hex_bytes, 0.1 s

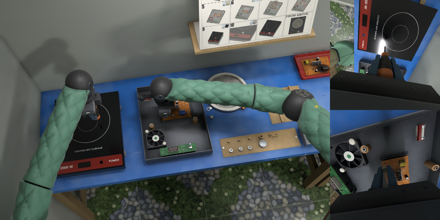R -65 1348 686, 1 100 0, -15 0 99, 13. L -322 1168 603, 0 100 0, -14 0 99, 29. Base. Camera 1415, -4 89 46, 100 5 0

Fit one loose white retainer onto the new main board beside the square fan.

8037FE85B800800800FFF8077FF803800800800FFF800800800
